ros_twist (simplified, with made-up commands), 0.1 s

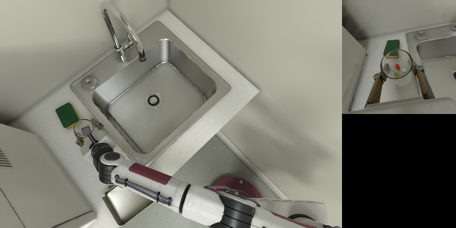R 382 836 58, 53 59 -61, 75 -67 0, 66. Camera 218 506 834, 30 1 -95, 4 -100 1

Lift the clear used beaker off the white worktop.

twist: {linear: {x: 0.000, y: -0.001, z: 0.072}, angular: {x: 0.00, y: 0.00, z: 0.00}}
gripper: {position: 0.061}
